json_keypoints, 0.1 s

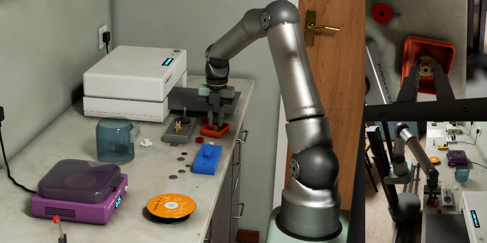R 350 -439 38, 0 0 -100, -100 3 0, 21. Camera 77 1369 752, 19 -91 -36, -98 -21 1
{"arm": {"points": [350.0, -439.0, 157.6, 370.4, -439.6, 37.7, 329.9, -438.6, 37.6]}}

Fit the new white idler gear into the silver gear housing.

{"arm": {"points": [360.2, -431.3, 182.7, 380.8, -438.2, 62.7, 339.6, -424.2, 62.7]}}
